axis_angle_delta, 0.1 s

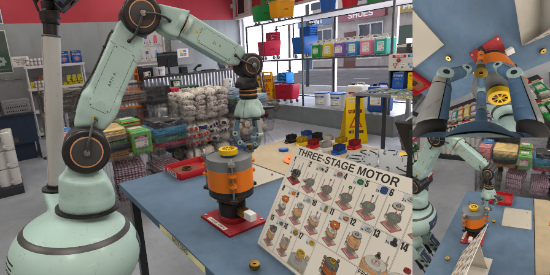R 463 -87 1042, 0 1 -100, -88 -47 0, 20, tips 0 -18 146, 15 8 146, -16 9 146. Base. Camera -186 -898 1327, 50 83 -24, 85 -53 -8

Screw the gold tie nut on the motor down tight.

position: 0.0 0.1 0.1; rotation: -0.01 0.00 -1.00 9.9; gripper: 2.1; thumb: 0.0 -0.2 0.0; index: 0.2 0.1 0.0; middle: -0.2 0.2 0.0
base: 0.0 0.0 0.0
